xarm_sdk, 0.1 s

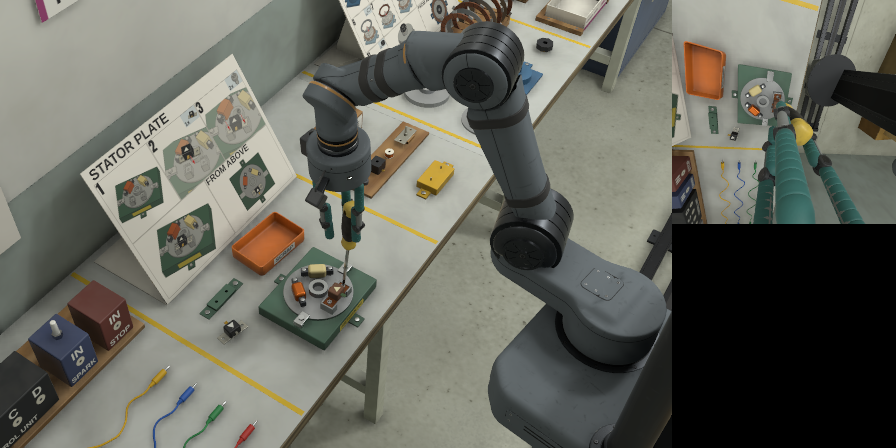R 511 86 209, -3 -6 -100, -49 -87 7, 38. Base. Camera -126 826 1274, 45 -51 -73, -74 -67 1
arm.set_servo_cartesian([510.9, 86.3, 208.7, 176.3, -0.1, -29.5])
arm.set_gripper_position(250)
base.move(0.0, 0.0, 0.0)

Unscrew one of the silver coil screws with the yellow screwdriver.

arm.set_servo_cartesian([510.0, 84.0, 208.7, 176.2, -0.1, -56.9])
arm.set_gripper_position(145)
